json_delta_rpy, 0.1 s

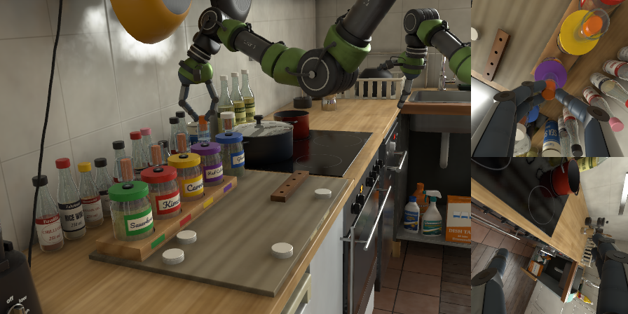R 352 -423 229, 61 -44 -65, 53 -38 76, 126, tips 0 -75 146, 12 74 147, -12 74 147. L 671 175 227, -5 -3 -100, 79 60 -6, 12, tips 0 16 145, 12 -13 147, -12 -14 146. Base. Camera -113 1100 460, 57 -77 -28, -81 -58 -6

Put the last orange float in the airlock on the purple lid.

{"left": {"grip": 0.00}}
